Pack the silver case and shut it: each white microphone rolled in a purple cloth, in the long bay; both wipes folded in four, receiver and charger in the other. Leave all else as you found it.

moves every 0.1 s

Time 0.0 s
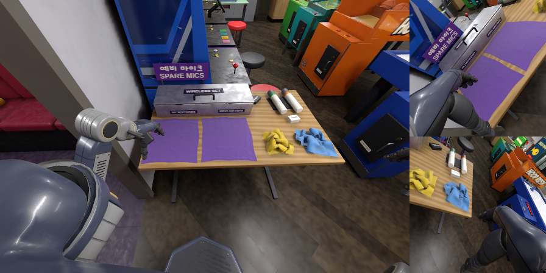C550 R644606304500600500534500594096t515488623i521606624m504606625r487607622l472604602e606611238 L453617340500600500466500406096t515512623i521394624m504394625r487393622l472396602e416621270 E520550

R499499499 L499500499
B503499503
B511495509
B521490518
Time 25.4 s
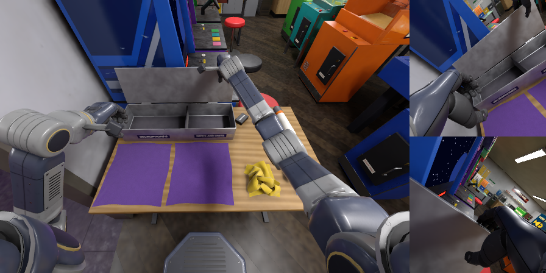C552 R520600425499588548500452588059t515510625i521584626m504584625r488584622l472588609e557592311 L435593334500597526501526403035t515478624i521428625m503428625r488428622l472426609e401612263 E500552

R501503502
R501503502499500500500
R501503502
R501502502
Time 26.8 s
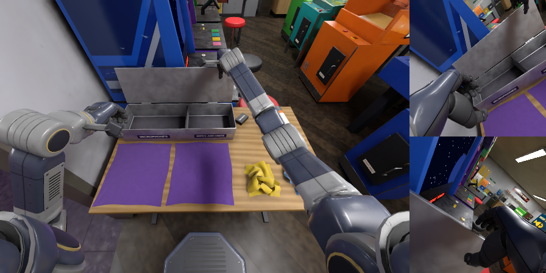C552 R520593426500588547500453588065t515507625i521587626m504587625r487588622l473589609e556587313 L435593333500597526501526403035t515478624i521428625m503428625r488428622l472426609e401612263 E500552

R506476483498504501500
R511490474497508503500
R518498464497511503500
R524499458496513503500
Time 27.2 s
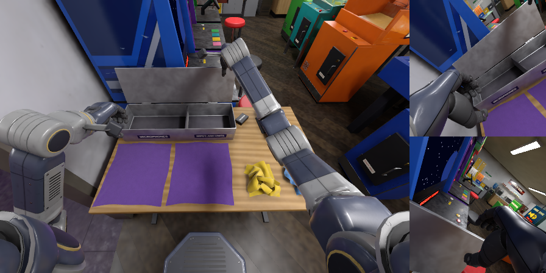C552 R524587415502590544510456589065t515507625i521587626m504587625r487588622l473588610e560590311 L435593333500597526501526403035t515478624i521428625m503428625r488428622l472426609e401612263 E500552

R526501464496513504500
R526502473496513505500
R526506479496514506500
R527509481496514506500
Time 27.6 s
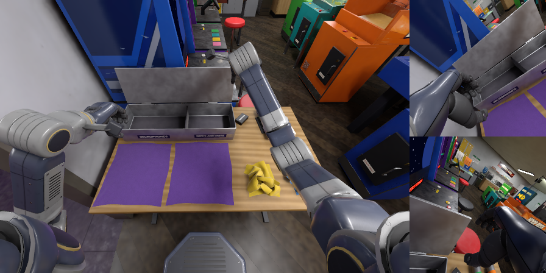C552 R535588403503592539531462587065t515507625i521587626m504587625r487588622l473588610e563597308 L435593334500597526501526403035t515478624i521428625m503428625r488428622l472426609e401612263 E500552

R527512482497514506500
R527515483497514506500e508510492
R528517485497514506500
R528519486497514506500
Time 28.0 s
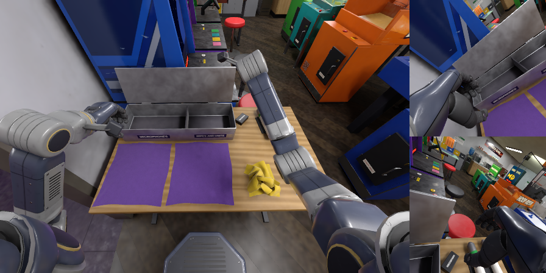C552 R547594396502594535552469580065t515507625i521587626m504587625r487588622l473588610e566602304 L435593334500597526501526403035t515478624i521428625m503428625r488428622l472426609e401612263 E500552

R528521487497514506500
R528522489497514506500
R527523491497514506500
R526524493497514506500
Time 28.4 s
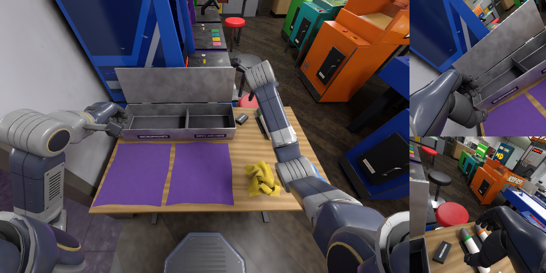C552 R559604391500595531570478568065t515507625i521587626m504587625r487588622l473588610e568607299 L435593334500597526501526403035t515478624i521428625m503428625r488428622l472426609e401612263 E500552

R525523495497513506500
R525523497498513506500
R524523498499514505500
R522524499501514505500
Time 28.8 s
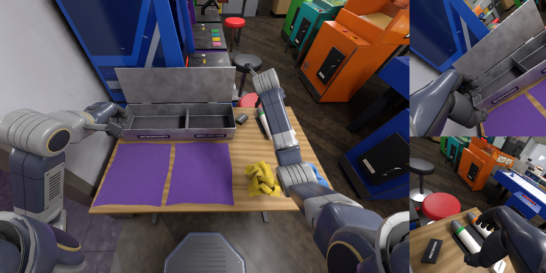C552 R569615390497596528584488552065t515507625i521587626m504587625r487588622l473588610e568610296 L435593334500597526501526403035t515478624i521428625m503428625r488428622l472426609e401612263 E500552

R521525501502514505500
R521527503502514505500
R520528504502514505500
R519529505501514505500
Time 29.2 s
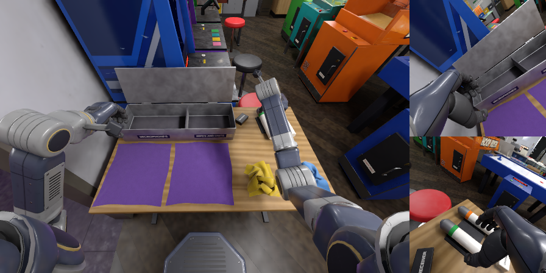C552 R578627391496595531594494533065t515507625i521587626m504587625r487588622l473588610e568611295 L435593334500597526501526403035t515478624i521428625m503428625r488428622l472426609e401612263 E500552

R517527506501513505500
R514523506502511504500
R511517504501509503500
R507512503501506502500
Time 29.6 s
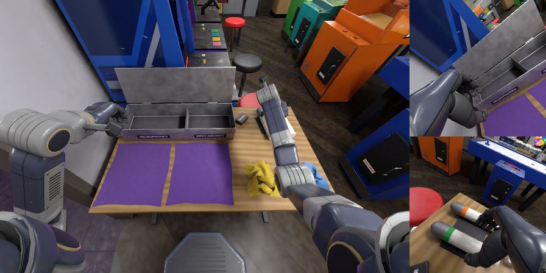C552 R584637394495594533599500516065t515507625i521587626m504587625r487588622l473588610e567610296 L435593334500597526501526403035t515478624i521428625m503428625r488428622l472426609e401612263 E500552

R504505502
hold
hold
R500499498
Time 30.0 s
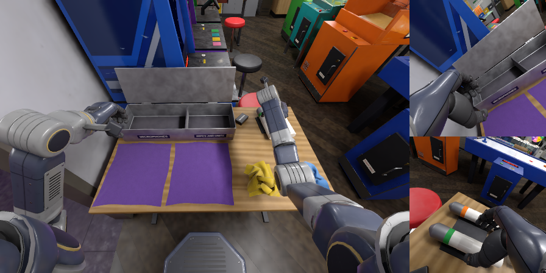C552 R585639395495594534599500514065t515507625i521587626m504587625r487588622l473588610e567610297 L435593334500597526501526403035t515478624i521428625m503428625r488428622l472426609e401612263 E500552

Re503498501
hold
hold
R500505500
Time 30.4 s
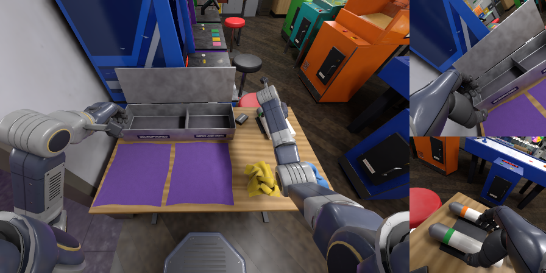C552 R585639395495594534599500514065t515507625i521587626m504587625r487588622l473588610e567610297 L435593334500597526501526403035t515478624i521428625m503428625r488428622l472426609e401612263 E500552

R500510502
R499515503
R499519504
R500522504
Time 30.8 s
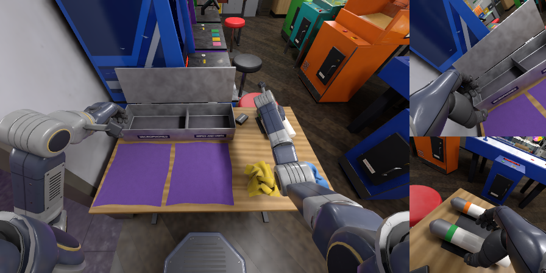C552 R585646397495594534599500514065t515507625i521587626m504587625r487588622l473588610e567609297 L435593334500597526501526403035t515478624i521428625m503428625r488428622l472426609e401612263 E500552

R500521504
R499519504
R499516503
R500512501
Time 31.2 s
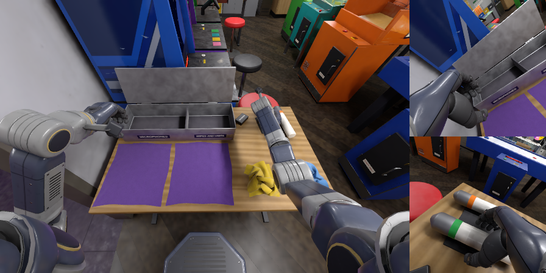C552 R585655399495594534599500514065t515507625i521587626m504587625r487588622l473588610e565609298 L435593334500597526501526403035t515478624i521428625m503428625r488428622l472426609e401612263 E500552

R500508501
hold
R500500499
hold
hold
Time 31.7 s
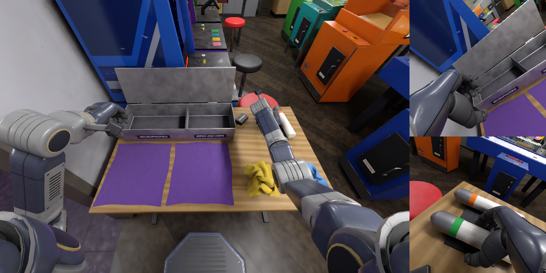C552 R585657399495594534599500514065t515507625i521587626m504587625r487588622l473588610e565608299 L435593334500597526501526403035t515478624i521428625m503428625r488428622l472426609e401612263 E500552

Rt500504500i500496500m500495501r500496500l499498500
Rl499498500
Ri500496500m500495500r500496500l499499499
Rt500503500i500495500m500495500r500495500l499502499
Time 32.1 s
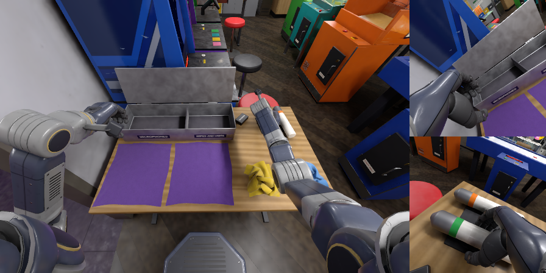C552 R585657399495594534599500514057t516510625i521583626m504582626r488584622l473583611e565608299 L435593334500597526501526403035t515478624i521428625m503428625r488428622l472426609e401612263 E500552

Rt499503500i500495500m500494500r500495500l499503498
Rt499503500i500495500m500495500r500495500l499505498
Rt500504500i500495500m500494500r500495500l499508498
Rt500504500i500495500m500494500r500495500
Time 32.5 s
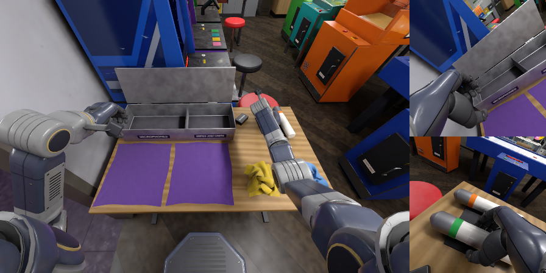C552 R585657399495594534599500514047t515514625i521576626m504575626r488578622l473587610e565608299 L435593334500597526501526403035t515478624i521428625m503428625r488428622l472426609e401612263 E500552

Rt500504500i500495500m500494500r500494500
Rt500505500i500500499m500499500r500499500
Rt500505500i500501500m500500499
Rt500501500i500499500m500498499r500499499
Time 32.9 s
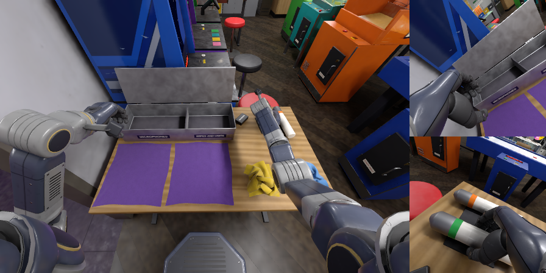C552 R585657399495594534599500514042t515519625i521576625m504575626r488576622l472590609e565608299 L435593334500597526501526403035t515478624i521428625m503428625r488428622l472426609e401612263 E500552

Rt500508498i500493499m500494498r500497499
Rt501517496i500487498m500490498r500496499l500499500
Rt502524494i499485497m500489497r500496499
Rr500496500l500499500
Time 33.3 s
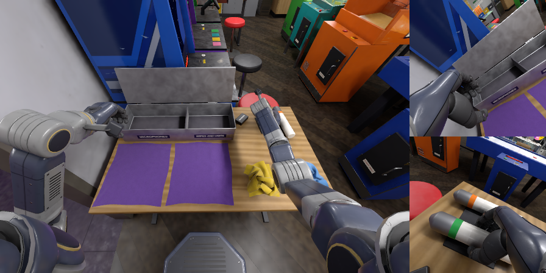C552 R585657399495594534599500514037t515521624i521574625m504573626r487573621l472589609e565608299 L435593334500597526501526403035t515478624i521428625m503428625r488428622l472426609e401612263 E500552

Rt502523494i499484496m500489497r500497500l500498501
Rr500497500
Rr500497499
Rl500501500
hold
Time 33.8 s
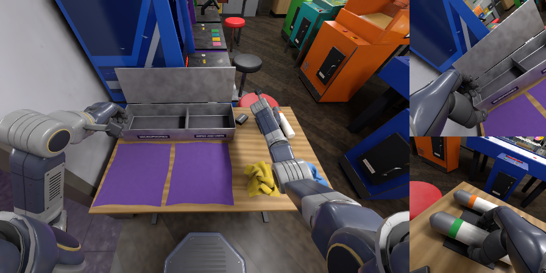C552 R585657399495594534599500514037t515521624i521573625m504572626r487572621l472588610e565608298 L435593334500597526501526403035t515478624i521428625m503428625r488428622l472426609e401612263 E500552

hold
R499489498
R499478497
R500468494
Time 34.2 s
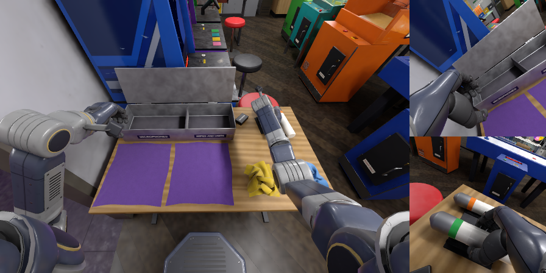C552 R584651398495594534599500514037t515521624i521573625m504572626r487572621l473588610e565608298 L435593333500597526501526403035t515478624i521428625m503428625r488428622l472426609e401612263 E500552

R501465488500498500500t501516496i500488498m501493498r500500501
R499467477500495500500t501519496i500487498r500499501
R496473465500493500500t502522495i500486497m501492498r500499500
R494480459500492500500t502525494i500485497r500497499e507523470
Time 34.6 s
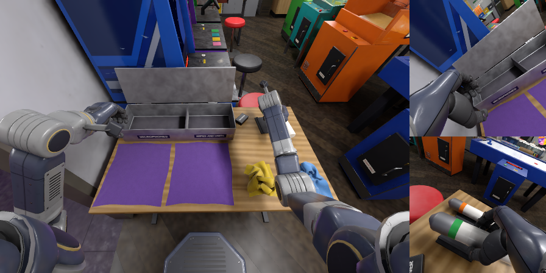C552 R583638387493594534598500522037t515520624i521573625m504572626r487571621l473588610e567615291 L435593333500597526501526403035t515478624i521428625m503428625r488428622l472426609e401612263 E500552

R491487459500491500500r500497499
R488494463499488500500i499485496
R486498466499486500500m500491497
R483500468500485500500
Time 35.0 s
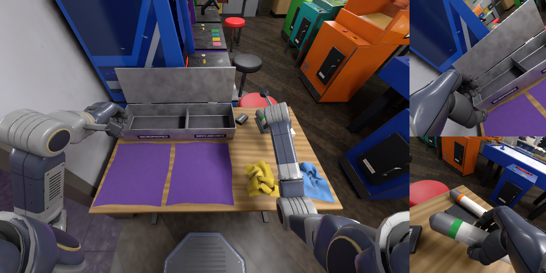C552 R577636372487594532592500539037t515520624i521572625m504571626r487571621l472588610e568624277 L435593334500597526501526403035t515478624i521428625m503428625r488428622l472426609e401612263 E500552

R480500469500485500500
R476499471500485500500
R474499472500485500500
R471499472499485500500
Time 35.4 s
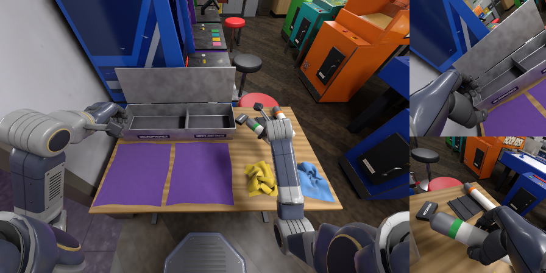C552 R566636359480594528581499559037t515520624i521572625m504571625r487571621l472588610e565629264 L435593334500597526501526403035t515478624i521428625m503428625r488428622l472426609e401612263 E500552

R470499473499485501500
R469499475500485501500
R468500477500485500500
R468500478500484500500
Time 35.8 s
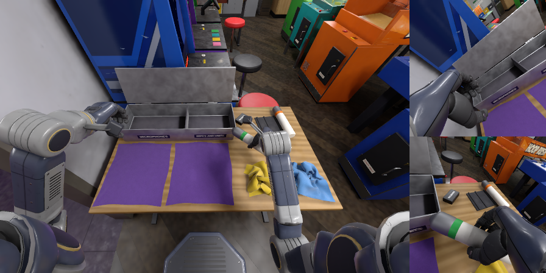C552 R552636349474594522565500576037t515520624i521572625m504571625r487571621l472588610e560632254 L435593334500597526501526403035t515478624i521428625m503428625r488428622l472426609e401612263 E500552

R468499480500484500500
R466500482500485500500
R464501482500485501500
R462503483500485501500
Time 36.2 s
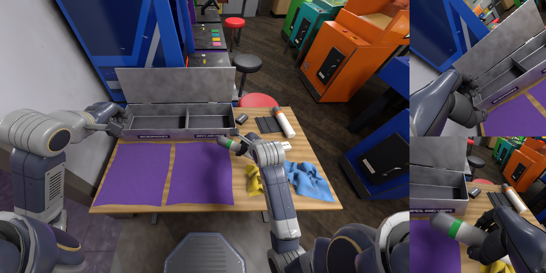C552 R537636341469594516546500589037t515520624i521572625m504571625r487571621l472588610e558633246 L435593334500597526501526403035t515478624i521428625m503428625r488428622l472426609e401612263 E500552

R459504484500485500500
R458506486500485500500
R457508486500485500500
R458510487500485500500m500493498
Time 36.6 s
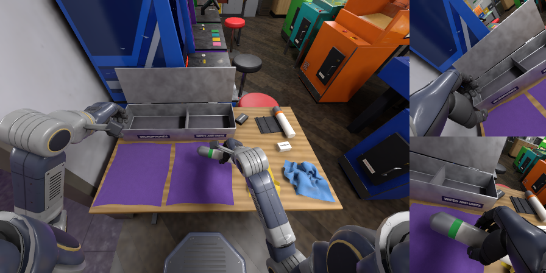C552 R517640334467594509524500597037t515520624i521572625m504571625r487571621l472588610e557633243 L435593334500597526501526403035t515478624i521428625m503428625r488428622l472426609e401612263 E500552

R460510488500485501500
R464512489500486501500
R469514490500487500500
R474518491500490500500
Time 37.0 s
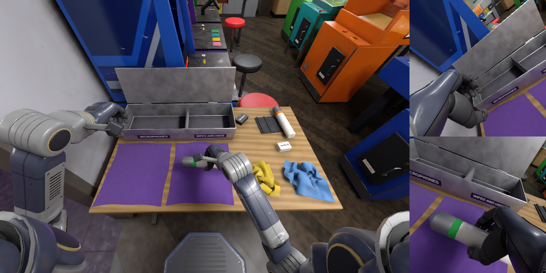C552 R502646330466594501504500600037t515520624i521572625m504571625r487571621l472588610e557633243 L435593334500597526501526403035t515478624i521428625m503428625r488428622l472426609e401612263 E500552

R480521493500494501500
R487520495500497501500
R492515497
R496507498500499500500
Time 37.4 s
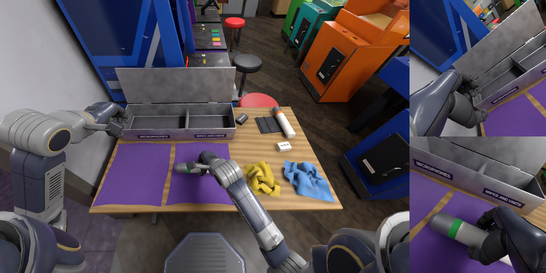C552 R496654328466594500499500600037t515520624i521572625m504571625r487571621l472588610e557633241 L435593334500597526501526403035t515478624i521428625m503428625r488428622l472426609e401612263 E500552

hold
hold
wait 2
R503500499
R506501499
